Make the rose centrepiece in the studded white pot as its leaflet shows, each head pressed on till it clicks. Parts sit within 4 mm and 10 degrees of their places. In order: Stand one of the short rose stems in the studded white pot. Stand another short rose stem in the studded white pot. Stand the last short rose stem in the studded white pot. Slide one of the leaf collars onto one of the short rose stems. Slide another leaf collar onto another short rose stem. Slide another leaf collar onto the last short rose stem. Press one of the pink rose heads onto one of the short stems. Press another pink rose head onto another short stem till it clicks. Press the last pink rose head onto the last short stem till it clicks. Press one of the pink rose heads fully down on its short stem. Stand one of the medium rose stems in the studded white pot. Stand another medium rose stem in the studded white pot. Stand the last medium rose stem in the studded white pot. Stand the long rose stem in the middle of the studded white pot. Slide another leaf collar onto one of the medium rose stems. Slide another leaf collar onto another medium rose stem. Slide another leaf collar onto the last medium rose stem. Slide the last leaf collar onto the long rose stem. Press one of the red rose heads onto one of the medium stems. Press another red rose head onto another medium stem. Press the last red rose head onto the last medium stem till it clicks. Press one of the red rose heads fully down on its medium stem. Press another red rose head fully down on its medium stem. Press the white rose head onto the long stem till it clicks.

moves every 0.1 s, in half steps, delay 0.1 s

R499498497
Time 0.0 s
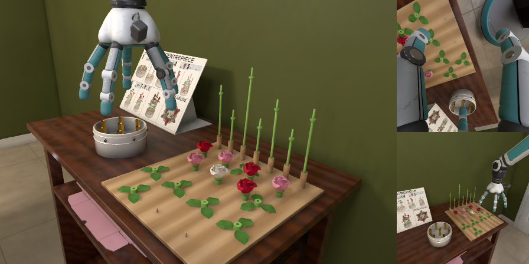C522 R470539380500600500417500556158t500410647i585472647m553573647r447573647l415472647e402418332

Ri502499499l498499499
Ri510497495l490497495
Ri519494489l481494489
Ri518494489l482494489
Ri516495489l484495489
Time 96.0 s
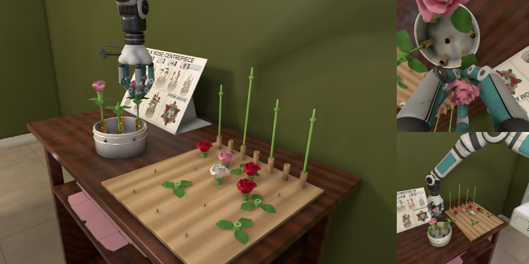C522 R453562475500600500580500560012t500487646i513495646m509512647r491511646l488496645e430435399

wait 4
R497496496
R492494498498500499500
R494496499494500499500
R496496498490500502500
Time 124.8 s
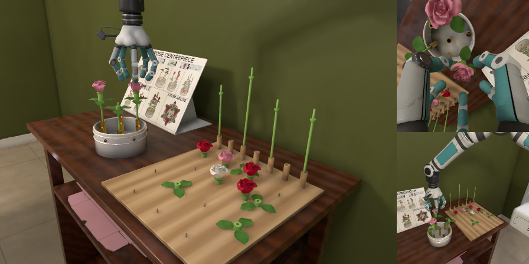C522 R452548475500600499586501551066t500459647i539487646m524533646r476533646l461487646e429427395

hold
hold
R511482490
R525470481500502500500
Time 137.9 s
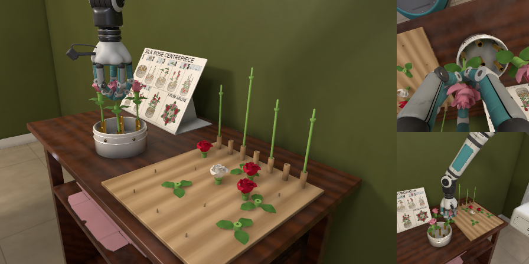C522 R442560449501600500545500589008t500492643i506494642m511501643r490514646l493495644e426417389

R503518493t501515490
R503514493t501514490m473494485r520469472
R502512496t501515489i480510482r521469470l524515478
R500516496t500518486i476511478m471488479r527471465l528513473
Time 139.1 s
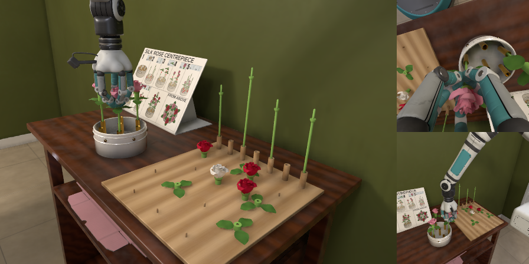C522 R442564448501600496545503589005t500491644i507495642m510504643r489506643l494498643e426420391

Rt500523481i472513472m473475468r523475470l529512470
Ri473513472m472474468r522475470l528512470
Rt500521482i475513474m472475470r521476472l527512472
Rt500516487i481511482m475480478r517481480l520510480
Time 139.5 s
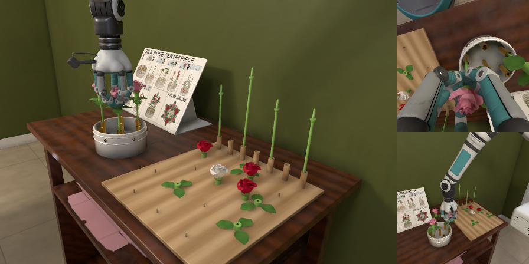C522 R442564448501600496545503589005t500491643i507496642m509505644r489506643l494498643e426420391

Rt500510492i489509489m480486485r512487487l513508487
Rt500504497i496507496m485492492r507493494l505506495
Rt500498501i505505502m490499498r503500499l497504501
Rt500495502i507504504m493502500r502503501l494503503
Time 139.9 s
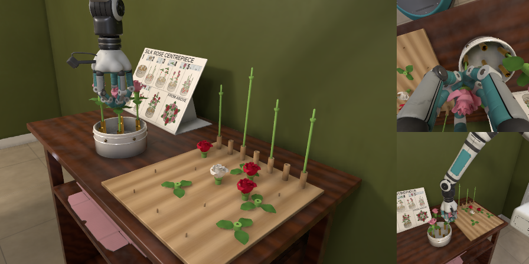C522 R442564448501600496545503589006t500491643i510495642m505505644r485507644l492498643e426420391

Rt500496501i506504502r503502500
Rl497503500
Rt500508495i488505492m487492491r512490491l510507492
Rt500520487i473509479m479480477r521478478l524511479
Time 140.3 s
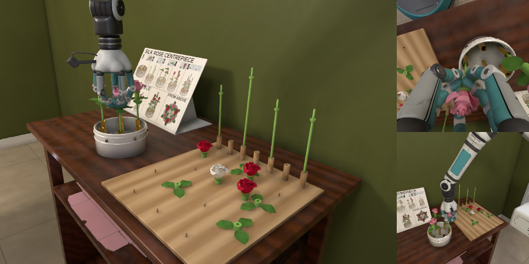C522 R442564448501600496545503589011t500486644i517499645m504505645r482509645l489498644e426420391

Rt500526480i466512467m474473464r526471465l532513467
Rt500519486i474510476m479478472r523475473l524510476
Rt500512491i483507485m484483481r519482481l516507485
Rt500505496i491504493m490489488r515488489l509504492
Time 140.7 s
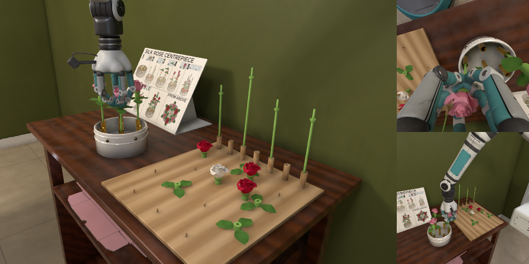C522 R442564448501600496545503589005t500493641i510501641m500504643r482506643l493501641e426420391

Rt500499499i499502498m495496494r510495495l501502498
Rt500493503i506499503m500503500r505502500l492499504
Rt500493503i506499503m501504501r504503501l491499505
Rt500495503l492499504
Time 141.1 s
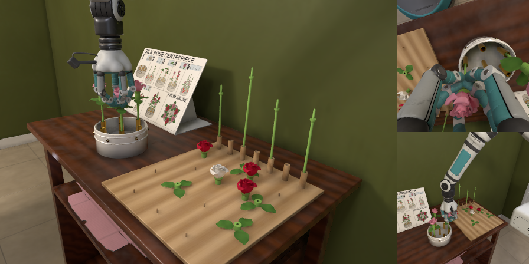C522 R442564448501600496545503589009t500490641i514500642m502506643r481507644l492500641e426420391

Rt500507496i490503494m493493493r511490492l506504495
Rt500520487i474507479m484480479r520477477l522509480
Rt500527480i466510467m480474467r525470464l530511468
Rt500519486i475508477m485480476r520475473l523510477
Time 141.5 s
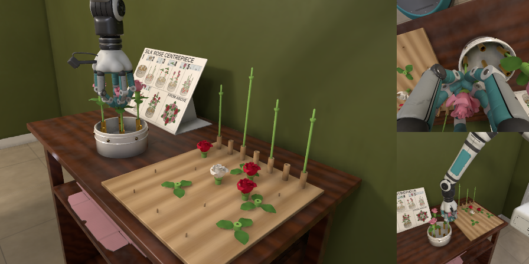C522 R443564448501600496545503589005t500491641i511500641m500504641r484507643l491498641e426420391

Rt500512492i484506487m490485485r516482483l516508487
Rt500506496i492503494m495491492r512488490l509506494
Rt500500499i500501500m499498499r507494496l502504500
Rt500494503i507498504m503505503r502501501l494501504
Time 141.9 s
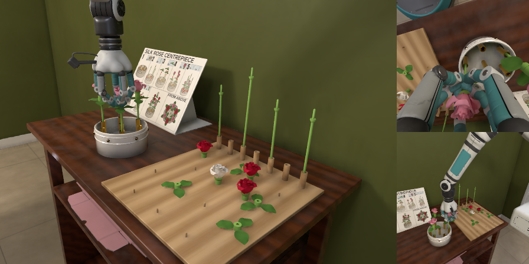C522 R442564448501600496545503589004t500492641i511500640m500505641r484507643l491498640e426420391

Rt500494503i507498504m503505504r502502501l493501505
hold
Rt500501499i498500499m499501500r505497497l499503500
Rt500515491i479505486m489486487r514483485l516508486
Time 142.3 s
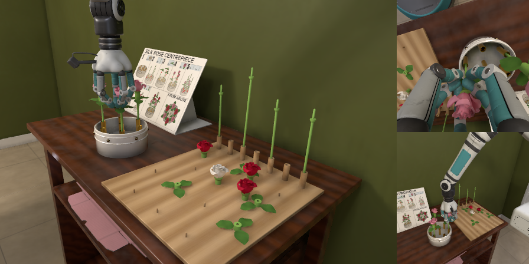C522 R442564448501600496545503589012t500486644i517499644m503507643r483510645l487497644e426420391

R501498498t500525482i466509471m482476472r522473470l529512471
Rt500523483i469509472m482476472r522472469l527511472
Rt500515489i479507482m487482482r517479479l520510482
Rt500509494i487504490m491487490r513485487l513508490
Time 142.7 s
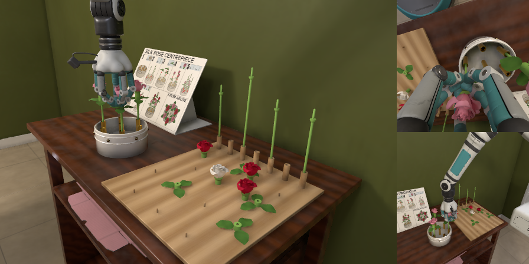C522 R442564448501600496545503589002t500493640i509500640m499504639r485506642l491498640e426420391

Rt500503498i495502497m495493496r509491494l506506497
Rt500497501i503499501m499500501r504498499l498503502
Rt500494503i507498504m502505504r501502502l494502504
Ri506498503m501504503
